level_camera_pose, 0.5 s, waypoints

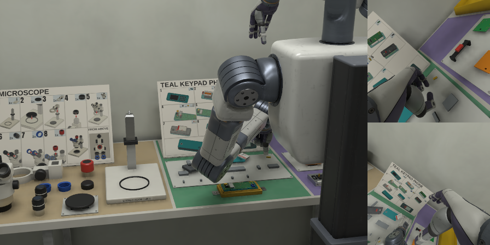R 246 279 1634, 0 100 0, -17 0 98, 96, tips 15 -12 123, 21 106 124, 4 106 125, -13 107 122, -28 104 102. L 292 707 1660, 0 100 -1, -8 -1 -100, 6, tips 18 -32 107, 18 -62 108, 6 -43 74, -10 -40 66, -21 -39 59. Base. Camera 1530, 0 33 94, 100 1 0
R561570658500600500483500598096t500500500i500500500m500500500r500500500l500500500 L573677665500600499492499400006t500500500i500500500m500500500r500500500l500500500 B500500500

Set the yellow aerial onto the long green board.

L577680677500600500483500401006t500501500
